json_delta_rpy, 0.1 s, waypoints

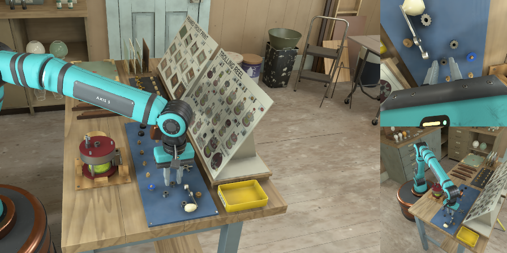R 581 -605 24, 0 0 -100, -94 33 0, 26. Camera 113 -1252 742, 53 65 -54, 80 -60 6

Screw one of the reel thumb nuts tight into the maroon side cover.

{"arm": {"position": {"x": -0.1, "y": -0.1, "z": -8.6}, "rotation": {"roll": -0.1, "pitch": -0.2, "yaw": -0.1}}}
